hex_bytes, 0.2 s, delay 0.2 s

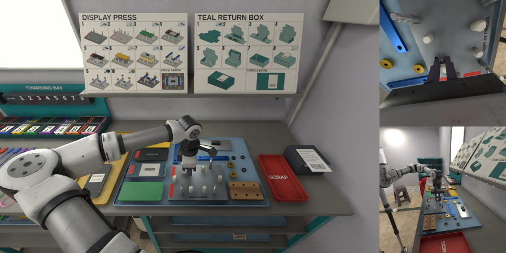R -2 525 376, 0 100 -1, 0 -1 -100, 15. Base. Head 0 38. Camera 563, 0 62 79, 100 0 0

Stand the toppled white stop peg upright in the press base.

82782B83A800800800EE3800800800800800
